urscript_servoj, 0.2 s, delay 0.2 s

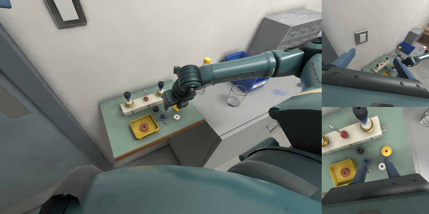R joints 83 65 -102 126 -125 69 73, 425 -258 73, 37 -2 -93, -7 -100 -1, 50. L joints 81 48 -36 127 -104 71 26, 435 91 476, 67 -67 -33, -73 -68 -10, 110. Torso joints 437. Base. Head -27 49. Camera 99 -36 512, 58 -30 -75, -46 -89 0
servoj([1.4454, 1.1427, -1.7812, 2.1954, -2.1757, 1.1989, 1.2696]) # right
rq_move(139) # right
servoj([1.4091, 0.8304, -0.6199, 2.2204, -1.8097, 1.2479, 0.4603]) # left
rq_move(0) # left
set_torso([0.437])
set_base([0.000, 0.000, 0.0000])
set_head([-0.4744, 0.8538])

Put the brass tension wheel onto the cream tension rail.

servoj([1.4234, 1.1930, -1.8216, 2.0861, -2.1942, 1.0967, 1.2137]) # right
servoj([1.4078, 0.8314, -0.6199, 2.2218, -1.8105, 1.2473, 0.4608]) # left
